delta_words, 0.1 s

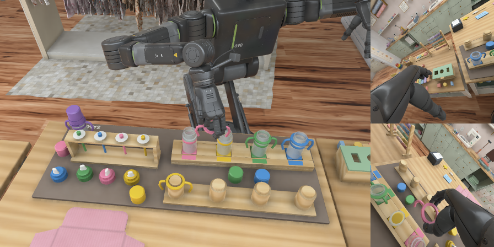R 81 622 610, 1 99 13, 29 12 -95, 52, tips 15 13 124, 24 81 125, 7 81 125, -10 42 56, -22 42 51. L 569 504 862, 0 100 0, -30 0 95, 96, tips 15 12 123, 21 -106 124, 4 -106 125, -13 -107 122, -28 -104 102. Base. Camera 855, 0 71 70, 100 1 0

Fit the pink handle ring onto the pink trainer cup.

R left 41 down 9 away 35 tipaway 2 ccw 1 close 15t502523496i499488499m500488497r500500500l501500500 L right 0 tipaway 0 B500500500
